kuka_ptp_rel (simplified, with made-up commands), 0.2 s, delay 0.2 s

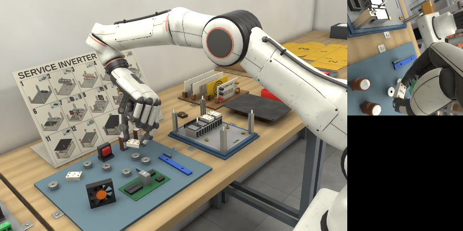R joints -1 52 49 -57 155 89, 650 52 64, -2 40 -92, -95 -30 -11, 18, tips 21 38 177, 22 92 178, 9 62 95, -14 57 85, -30 57 77. Torso joints 445. Base. Camera 9 607 512, 60 -68 -42, -77 -63 -7

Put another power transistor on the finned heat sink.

PTP_REL {A1 -0.36, A2 -3.43, A3 4.46, A4 -1.23, A5 -8.04, A6 -8.77}
GRIP(3.3)
SET_middle({middle_x 0.0, middle_y 0.5, middle_z -1.4})
SET_ring({ring_x -0.5, ring_y 0.9, ring_z -0.8})
SET_little({little_x -0.3, little_y 0.6, little_z -1.0})
